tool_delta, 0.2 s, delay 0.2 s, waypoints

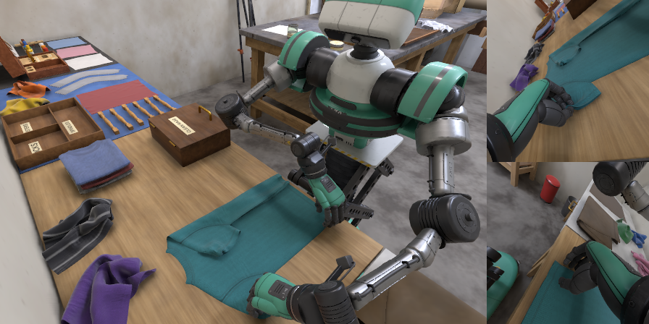R 241 611 519, -1 100 3, 65 3 -76, 28, tips 15 25 125, 21 68 126, 4 68 125, -12 69 122, -28 71 109. L 62 626 273, -5 100 6, 78 8 -63, 0, tips 16 -45 121, 22 -59 125, 4 -57 124, -12 -56 122, -28 -58 109. Base. Camera 641, 0 63 78, 100 0 0

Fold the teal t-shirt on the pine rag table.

R501496502499500500508t500496500i500504500m500504500r500504500l500504500 L500500501499500500500t505465478i498524489m501510496r500502500l500502500 B500500500
